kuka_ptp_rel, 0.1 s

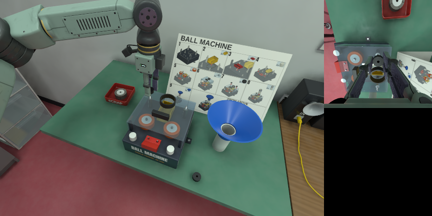R joints 4 118 86 83 62 97 -156, 570 -411 168, 0 0 -100, 91 -42 0, 25. Torso joints 544. Base. Camera 131 -409 556, 66 -7 -75, -8 -100 3

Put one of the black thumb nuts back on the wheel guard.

PTP_REL {A1 -0.01, A2 0.11, A3 0.14, A4 0.01, A5 -0.13, A6 -0.11, A7 -0.72}
GRIP(0.0)
